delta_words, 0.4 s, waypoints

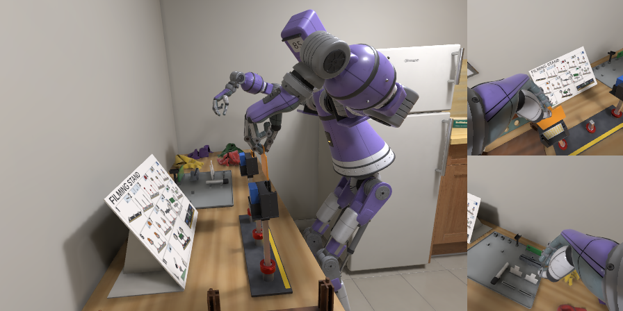R -74 121 1417, 2 97 -25, -100 0 -5, 12, tips 15 34 124, 23 61 126, 6 60 125, -10 41 66. L 58 128 562, -3 96 27, 100 4 -2, 0, tips 15 -40 124, 23 -54 125, 6 -53 126, -10 -43 56. Base. Camera 1283, -2 25 97, 100 6 0

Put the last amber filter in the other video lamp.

R down 1 tipaway 0 open 1t500500500i500500500m500500500r500500499 L right 2 down 17 near 13 tipnear 1 tipright 1t501487495i499506498m499507497r500500500 B500500500
